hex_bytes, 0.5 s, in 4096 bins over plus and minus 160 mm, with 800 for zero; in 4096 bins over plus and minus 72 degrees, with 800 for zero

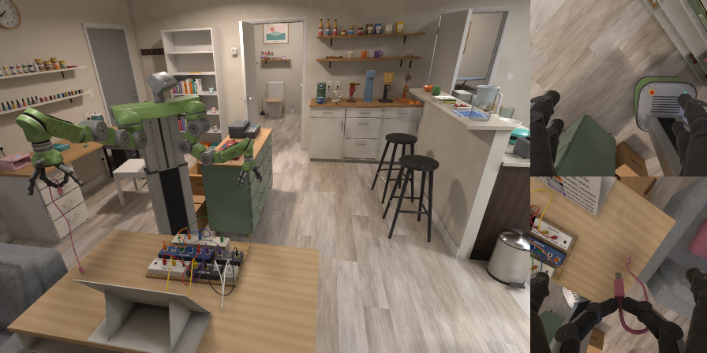R -815 484 997, 1 100 -2, -93 0 -36, 126, tips 18 -83 142, 18 82 143, -18 10 145, -18 -8 143. L -127 835 1699, 0 100 0, -82 0 -58, 126, tips 18 74 147, 18 -74 147, -18 -74 147, -18 74 147. Base. Camera 1775, -2 43 90, 100 4 0

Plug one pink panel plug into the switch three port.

80080080080080080000D800800800800800800800800800800800800800800800800800800000800800800800800800800800800800800800800800800
